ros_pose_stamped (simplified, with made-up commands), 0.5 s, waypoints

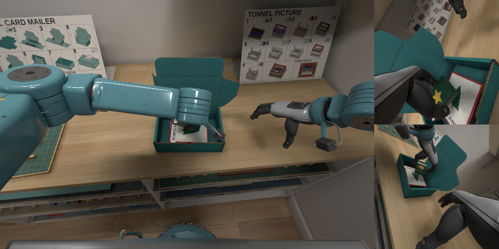R 417 -251 128, 0 0 -100, 82 57 0, 96, tips 18 -10 123, 21 113 120, 4 112 124. L 482 -10 99, 10 27 -96, -94 34 0, 54, tips 15 -13 124, 21 -82 126, 4 -82 126. Base. Head 0 54. Camera 146 0 538, 58 0 -81, 0 -100 0
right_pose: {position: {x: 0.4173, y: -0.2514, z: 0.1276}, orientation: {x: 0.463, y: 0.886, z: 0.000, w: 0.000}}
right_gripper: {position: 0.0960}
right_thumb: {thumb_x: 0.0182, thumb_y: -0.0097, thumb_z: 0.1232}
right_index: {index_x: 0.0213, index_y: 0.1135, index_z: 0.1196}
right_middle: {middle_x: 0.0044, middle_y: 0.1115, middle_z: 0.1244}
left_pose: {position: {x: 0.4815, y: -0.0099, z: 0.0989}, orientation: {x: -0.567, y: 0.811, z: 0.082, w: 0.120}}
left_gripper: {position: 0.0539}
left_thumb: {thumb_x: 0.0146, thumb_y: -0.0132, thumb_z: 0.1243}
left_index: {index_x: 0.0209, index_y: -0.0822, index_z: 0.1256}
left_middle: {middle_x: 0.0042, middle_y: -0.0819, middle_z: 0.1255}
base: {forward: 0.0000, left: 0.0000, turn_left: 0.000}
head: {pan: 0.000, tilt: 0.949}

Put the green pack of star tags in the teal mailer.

right_pose: {position: {x: 0.4173, y: -0.2514, z: 0.1277}, orientation: {x: 0.463, y: 0.886, z: 0.000, w: 0.000}}
right_thumb: {thumb_x: 0.0181, thumb_y: -0.0092, thumb_z: 0.1233}
right_index: {index_x: 0.0213, index_y: 0.1133, index_z: 0.1200}
left_pose: {position: {x: 0.4795, y: -0.0122, z: 0.0813}, orientation: {x: -0.571, y: 0.812, z: 0.070, w: 0.097}}
left_gripper: {position: 0.0394}
left_thumb: {thumb_x: 0.0147, thumb_y: -0.0231, thumb_z: 0.1233}
left_index: {index_x: 0.0212, index_y: -0.0756, index_z: 0.1245}
left_middle: {middle_x: 0.0043, middle_y: -0.0774, middle_z: 0.1244}
